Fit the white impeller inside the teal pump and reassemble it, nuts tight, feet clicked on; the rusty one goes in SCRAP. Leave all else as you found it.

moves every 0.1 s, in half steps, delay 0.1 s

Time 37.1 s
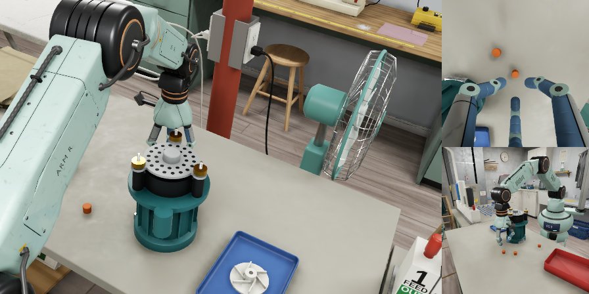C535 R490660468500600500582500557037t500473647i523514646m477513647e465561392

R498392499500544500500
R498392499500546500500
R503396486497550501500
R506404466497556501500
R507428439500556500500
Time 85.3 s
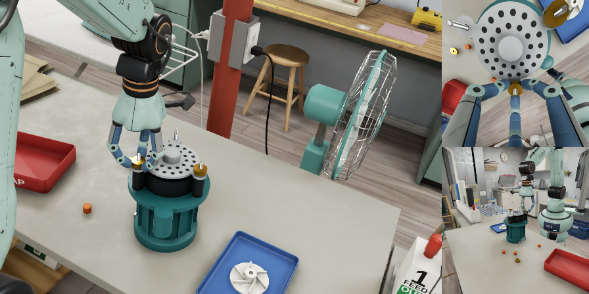C535 R477630415500600500488500401023t500480647i516510647m483509647e451521345

R500500500501404498500t500511496i487492493m514493494
R500500500501384498500t500510496m513494494
R500498500498380499500i488492493
R500498500498380499500i488491493m513495494
R500500500500378500500
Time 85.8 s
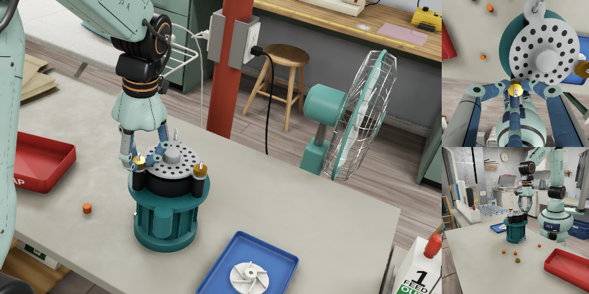C535 R477630415500600500573500432020t500482646i515510647m484508646e451521345

R500498500500380500500
R500498500501380498500
R500500500501382498500
R500498500500380500500
R500498500498378499500
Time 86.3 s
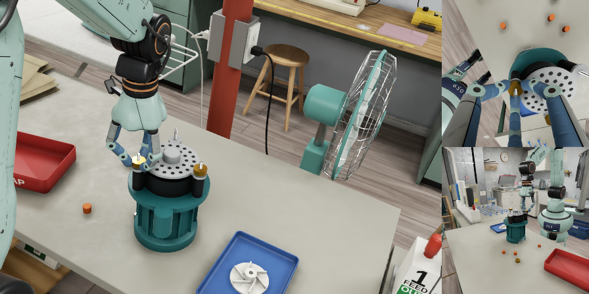C535 R477630414500600500594500535020t500482646i515510647m484508646e451521345

R500500500500378500500
R498498499500380500500
R498498499501380498500
R500500500501380498500
R500498500498380499500i489490493m514496493
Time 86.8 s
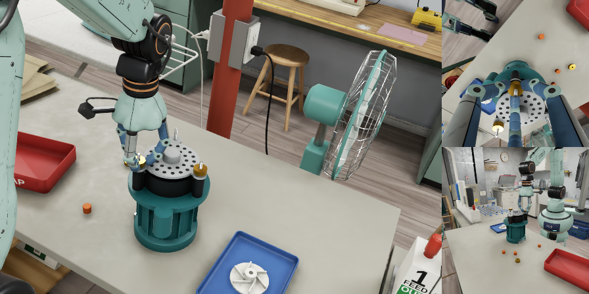C535 R477630414500600500520500598020t500482646i515510647m484508646e451521345

R498498499498380499500
R498498499501380498500
R498498499501380498500
R498498499500380500500
R498498499498382499500
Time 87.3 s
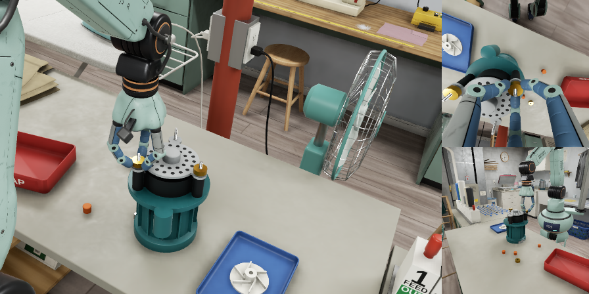C535 R477630415500600500414500552020t500482646i516509647m484509646e451521345

R498498499501380498500
R499498497501380498500
R501498498500380500500
R501498498498380499500
R501498498499388497500
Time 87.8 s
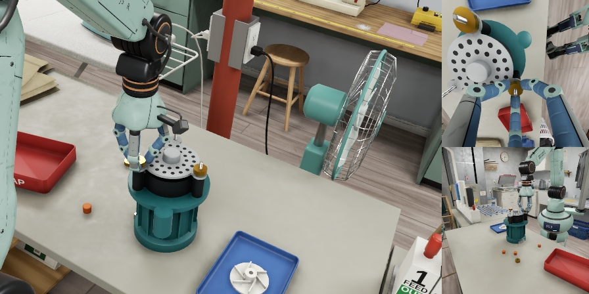C535 R477630415500600500416500446020t500482646i516509646m484509646e451521345

R501498498500428500500
R501498498500474500500
Ri487492493m512495494
hold
R500498500500502500500t500507497i490494495m509496496
R500498500500514500500t500502499i497498499m503499499
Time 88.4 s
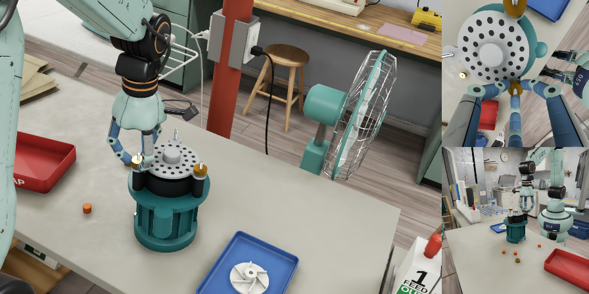C535 R477630415500600500446500416020t500482646i516509646m484509646e451521345

R501498498500532500500t500499500i501500500m499501500
R501500498500568500500t500497500i503501500m497501500
R500500500501600503500t500497500i502502500m497501500
R500500500501616503500
R500500500500620500500m499501500
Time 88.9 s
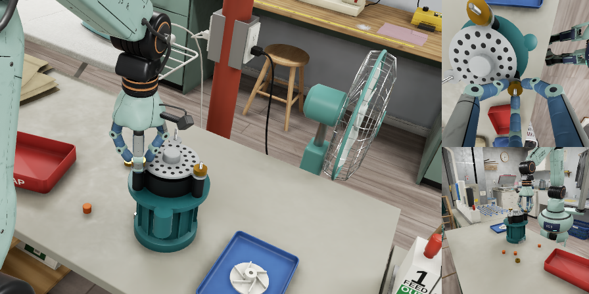C535 R477630415500600500414500449026t500478647i519510647m482510646e451521345

R500500500500620500500i501501500
R500500500499618502500
R500500500499618502500m499501500
R500500500500618500500
R500500500500618500500
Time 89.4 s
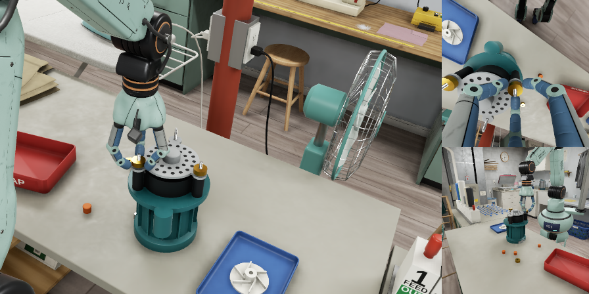C535 R477630414500600500416500555029t500477647i520512647m481511646e451521345

R500500500502618501500
R500500500502620501500
R500500500501620503500
R500500500499618502500
R500500500499618502500
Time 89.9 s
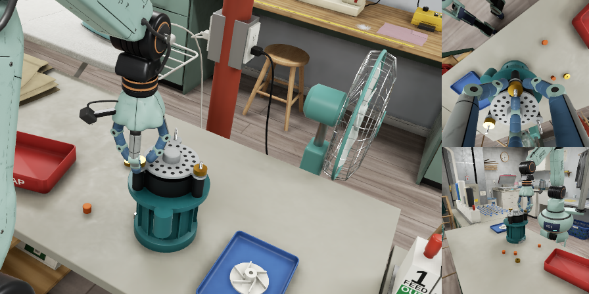C535 R477630414500600500501500600030t500477647i520512647m480512646e451521345

R500500500500618500500
R500500500500618500500
R500500500502618501500
R500500500502618501500
R500500500502620501500
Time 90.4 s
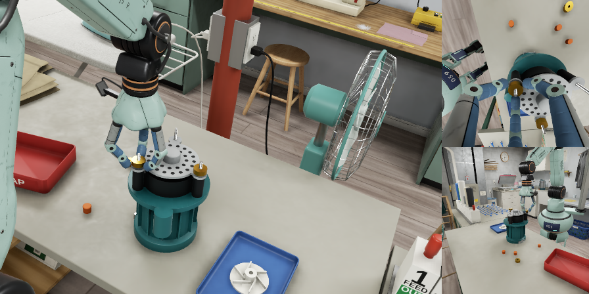C535 R477630415500600500594500534030t500477647i520512647m480512646e451521345

R500500500499620502500
R500500500499620502500
R500500500500620500500
R500500500500620500500
R500500500502618501500
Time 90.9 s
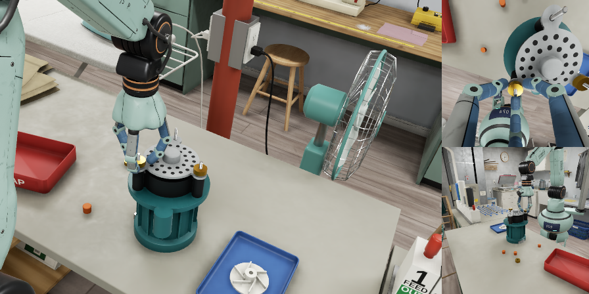C535 R477630414500600500572500431030t500477647i520512647m480512646e451521345

R500500500502618501500
R500500500500612500500
R500500500500570500500
R500500500500524500500
hold
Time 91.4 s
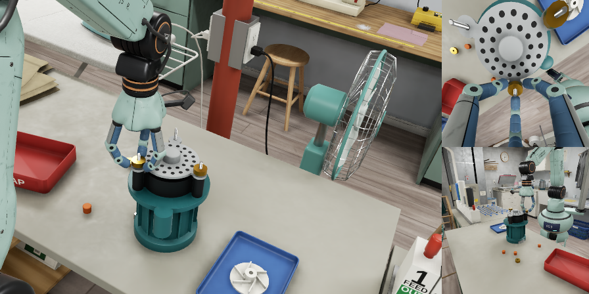C535 R477630415500600500485500401030t500477647i520512647m480512646e451521345

hold
R500500500500498500500t500505500i495497500m504498500
R499500502500494500500
R499500502500490500500t500505500i495497499m504497500
R500500500500482500500t500500499i499499499m504497500
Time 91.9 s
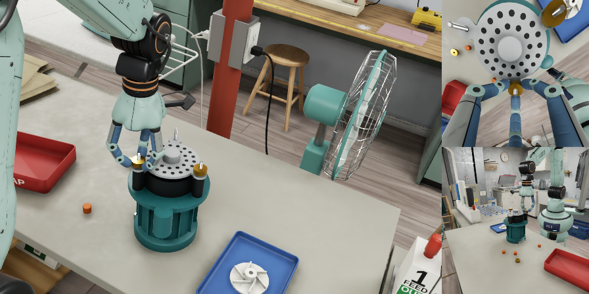C535 R477630415500600500486500401024t500481647i517510648m483510647e451521345

R500500500500444500500t500503499i496497498m502499499
R498500499500402500500t500507497i492495496m506497496
R500500500500384500500t500510496i489493495m510496495
R500500500498382499500i488492494m511496495
R500498500499380497500t500510496i487491494m512496495
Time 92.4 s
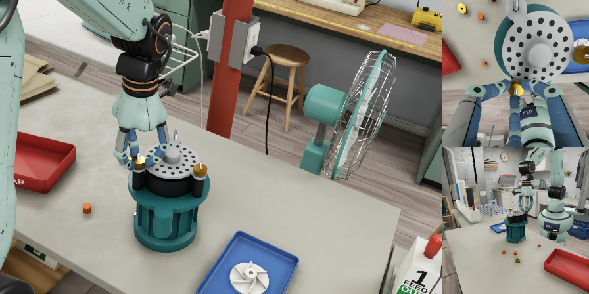C535 R477630415500600500556500417021t500482646i516510647m483508646e451521345

R500498500501378498500i487490493m513496494
R501500498500380500500i488490493m514496494
R502500501500382500500
R502498501500380500500
R500498500500380500500
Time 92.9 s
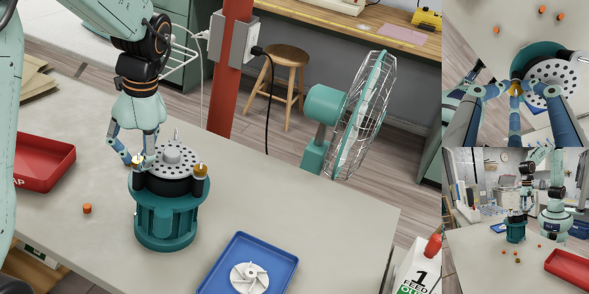C535 R477630415500600500599500514020t500482647i515510647m483508646e451521345

R500500500499382497500
R499500502499382497500
R499498502500380500500
R499498502500380500500m514497494
R499500502500380500500
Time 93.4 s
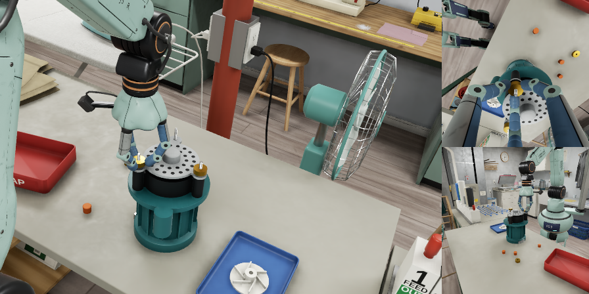C535 R477630414500600500531500595020t500482647i515510647m483508646e451521345

R499500502501380498500
R499498502501380498500
R499498502499380497500
R499500502498380499500i488490493m515498493
R497500501500380500500
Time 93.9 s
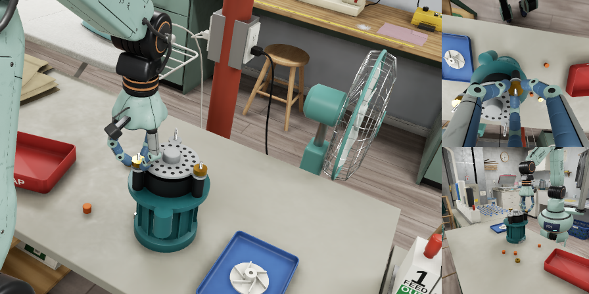C535 R477630415500600500428500569020t500482647i516509647m484508646e451521345

R498498499500380500500
R498498499501380498500
R498500499501380498500
R498498499500380500500m513497494
R498498499498380499500
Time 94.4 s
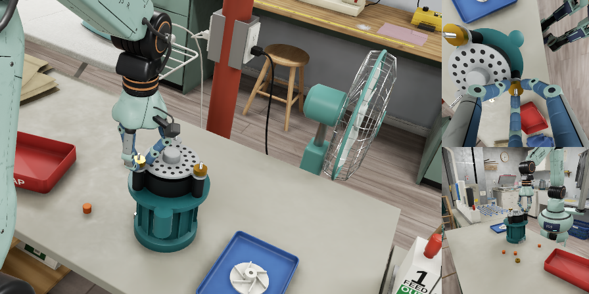C535 R477630415500600500406500466020t500482647i516509647m485509646e451521345

R499498497500388500500
R499498497500430500500
hold
R501500498500496500500
hold
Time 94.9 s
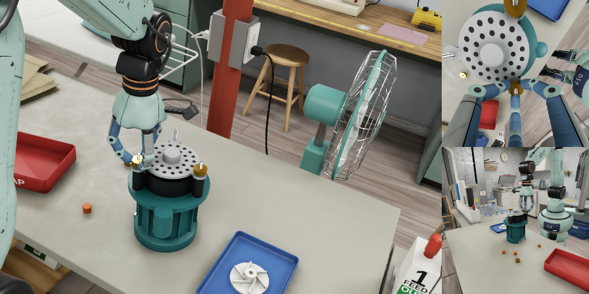C535 R477630415500600500446500416020t500482647i517509647m485509646e451521345

hold
R501498498500514500500t500508496i490493495m510498496
R501498498500534500500t500503499i497498499m503499499
R501500498500568500500t500499500i501501500m499500500
R501500498500602500500t500497500i502502500m497501500
R499500497499616502500t500496500i503502500m497502500
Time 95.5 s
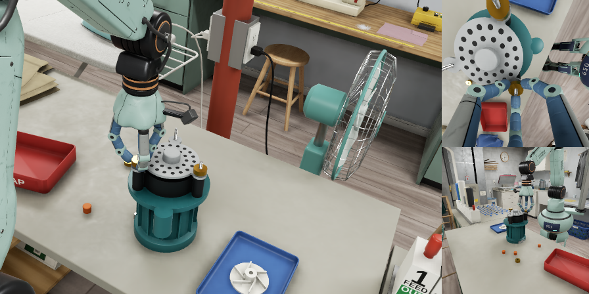C535 R477630415500600500433500426022t500481647i517509647m484510646e451521345

R500500500501618503500
R499500502502618501500
R500500500500620500500
R500500500499620502500
R500500500499618502500i500501499
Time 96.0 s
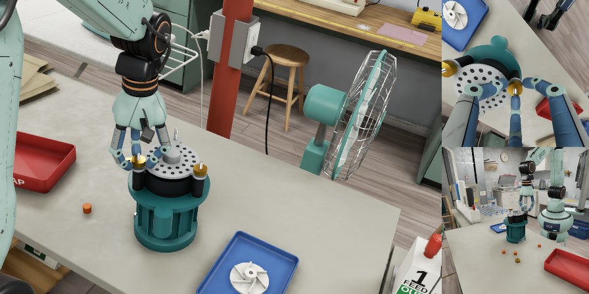C535 R477630415500600500403500524030t500477647i521511647m481511646e450521345

R500500500500620500500m499500500
R500500500500618500500
R500500500501618503500
R500500500501618503500
R500500500500618500500
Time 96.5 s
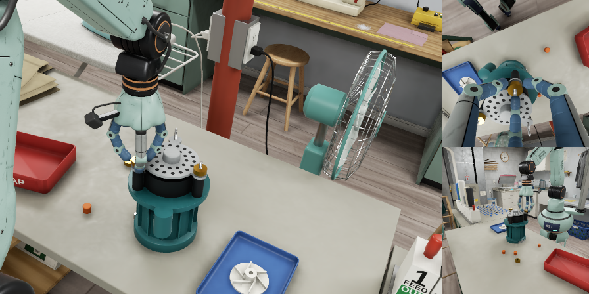C535 R477630415500600500490500599030t500477647i520512646m480512647e451521345

R500500500500618500500
R500500500500620500500
R500500500501620503500
R500500500501618503500
R500500500500618500500
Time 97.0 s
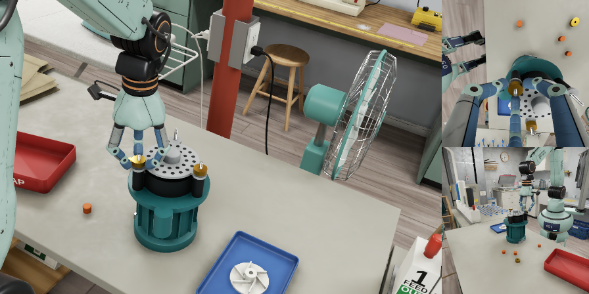C535 R477630415500600500578500563030t500477647i520512646m480512647e451521345

R500500500500618500500
R500500500500618500500
R500500500502618501500
R500500500502620501500
R500500500499620502500
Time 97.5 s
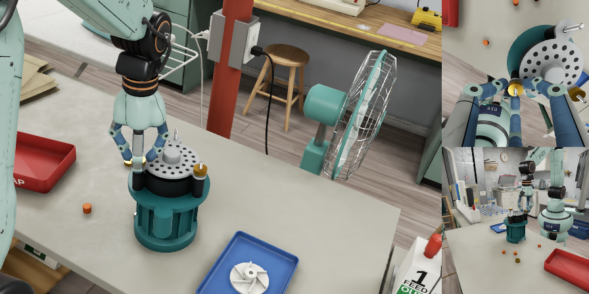C535 R477630415500600500586500449030t500477647i520512646m480512647e450521345

R500500500499618502500
R500500500500618500500
R500500500500612500500
R500500500500568500500
R500500500500524500500
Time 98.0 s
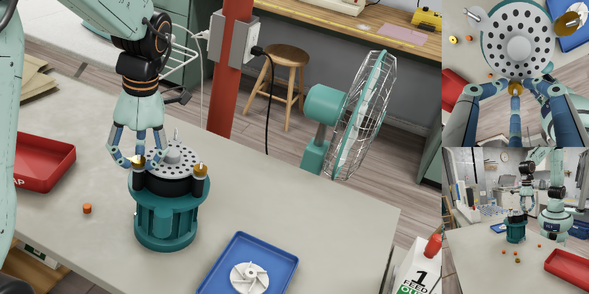C535 R477630415500600500504500400030t500477647i520512646m480512647e451521345

R500500500500504500500
hold
Rt500506499i496498500m504498500
R500500500500498500500
R500500500500494500500t500506500i496498500m504498500
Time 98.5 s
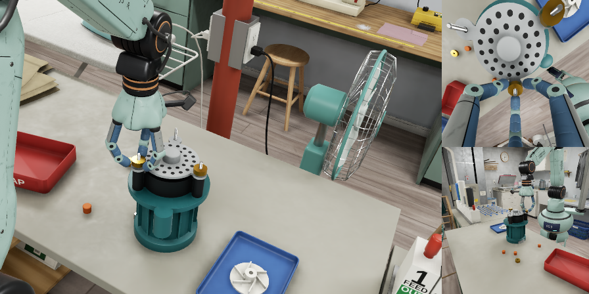C535 R477630415500600500483500401026t500480647i519511646m482511647e451521345

R500500500500490500500t500499500i496497500m504497500
R498500499500482500500t500502499i498498499m503498499
R498500499500444500500t500506497i494496497m507496496
R500500500500402500500t500511495i490494494m511495494
R500500500500382500500t500511495i488492494m512495494
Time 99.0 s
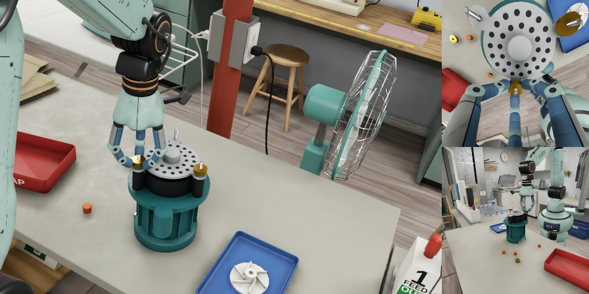C535 R477630415500600500515500401021t500481647i517510647m484508646e451521345

R500498500501382498500i489492494
R500498500501380498500i490491494
R500498500500380500500
R502500501500380500500m512496494
R502500501500380500500
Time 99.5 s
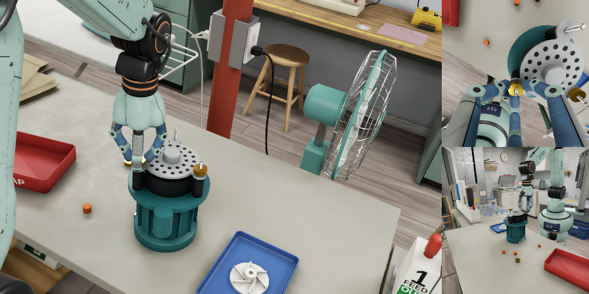C535 R477630414500600500595500470020t500482646i516511646m484508646e450521345

R500498500501380498500
R500498500501382498500
R499498502498382499500
R499500502498380499500i491490494m512497494
R499500502500380500500
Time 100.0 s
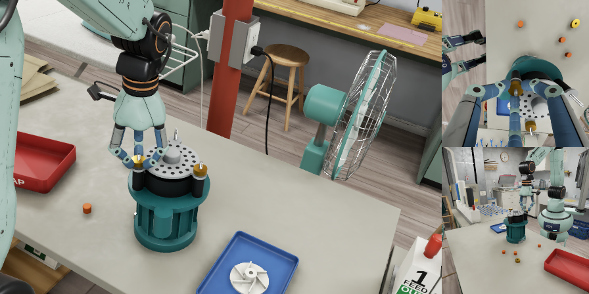C535 R477630414500600500569500572020t500482646i516510646m484508646e451521345

R500498500501378498500
R499498502501378498500
R497500501500380500500
R497500501500380500500
R498498499500380500500
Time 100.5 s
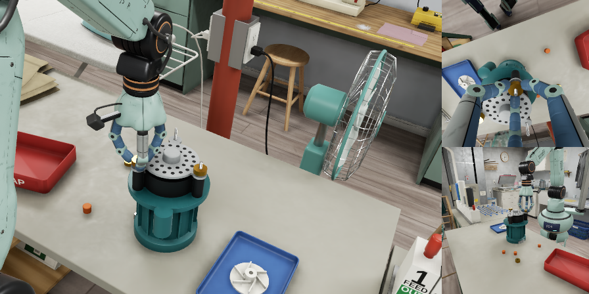C535 R477630414500600500475500597020t500482646i516510646m484508646e451521345

R498498499499380497500
R498500499499380497500
R498500499500380500500
R498500499500382500500
R498500499501380498500
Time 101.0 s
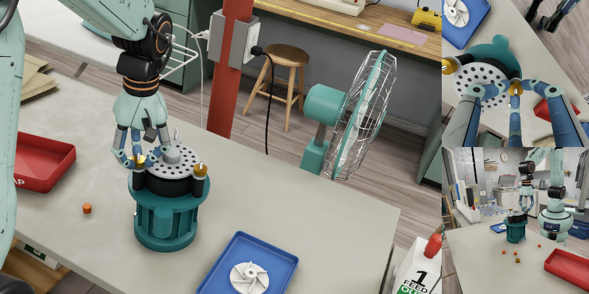C535 R477630415500600500400500509020t500482646i516510646m484508646e451521345

R499500497501380498500
R499500497498380499500
R499500497498388499500
R501500498500430500500
R501500498500474500500
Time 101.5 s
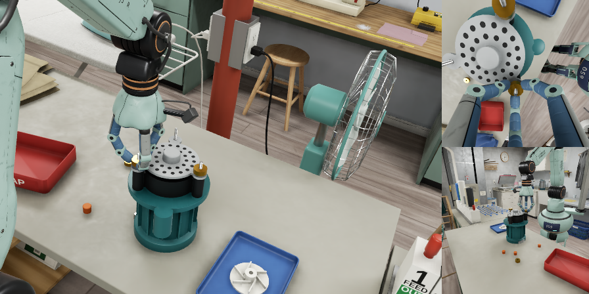C535 R477630415500600500442500418020t500482646i516509646m485508645e451521345

hold
Ri491490494m512497495
R501500498500504500500t500507497i493492496m509498497
R501500498500514500500t500502499i497497499m503499499
R501500498500532500500t500499500i501501500m499500500
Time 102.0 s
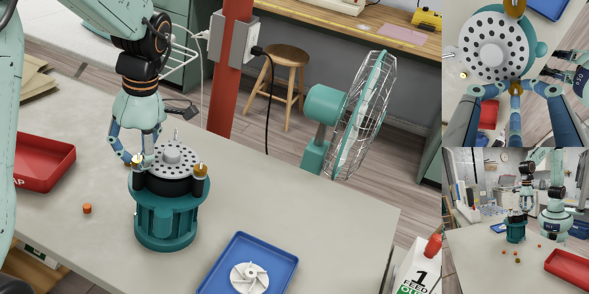C535 R477630415500600500446500416021t500482646i517509646m485509646e451521345

R501500498500568500500t500497500i502502500m497501500
R500500500500600500500i502502500
R499500502501616503500
R499500502501618503500
R500500500500620500500t500499500m499501500
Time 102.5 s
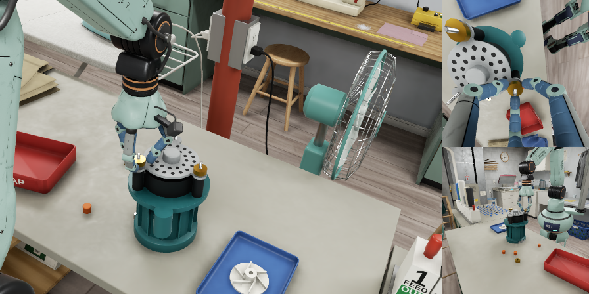C535 R477630415500600500402500481027t500478646i519511646m481510646e451521345

R500500500500618500500i501501500
R500500500499618502500t500499500m499501500
R500500500499620502500m499501500
R500500500500618500500
R500500500502618501500
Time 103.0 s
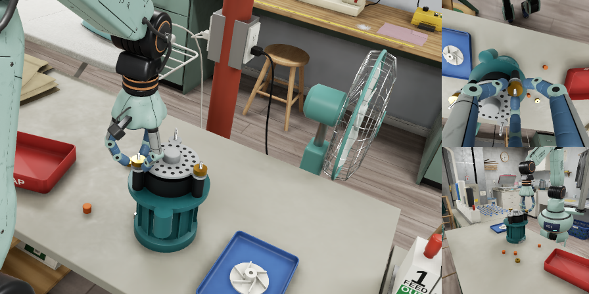C535 R477630415500600500439500579030t500477646i520512646m480511646e451521345

R500500500502620501500
R500500500499618502500
R500500500499618502500
R500500500500618500500
R500500500502618501500
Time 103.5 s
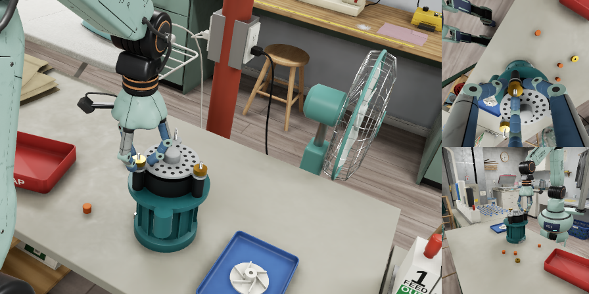C535 R477630415500600500534500594030t500477646i520512646m480511646e451521345

R500500500502620501500
R500500500499618502500
R500500500499618502500
R500500500502620501500
R500500500502620501500
